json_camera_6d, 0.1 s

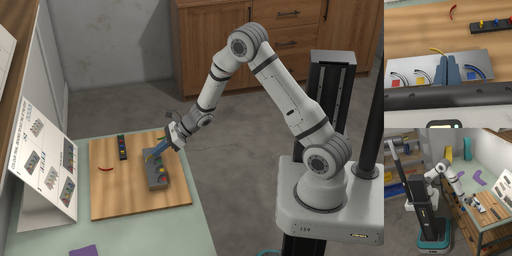R -135 88 1657, -76 61 25, -17 -55 82, 1. Base. Camera 1877, -4 -82 -57
{"arm": {"position": [-0.135, 0.088, 1.657], "rotation": [-0.632, -0.573, -0.522, -0.174, -0.551, 0.816], "gripper": 0.001}, "base": [0.000, 0.000, 0.000]}

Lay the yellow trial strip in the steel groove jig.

{"arm": {"position": [-0.104, 0.106, 1.642], "rotation": [-0.633, -0.564, -0.530, -0.186, -0.553, 0.812], "gripper": 0.000}, "base": [0.000, 0.000, 0.000]}
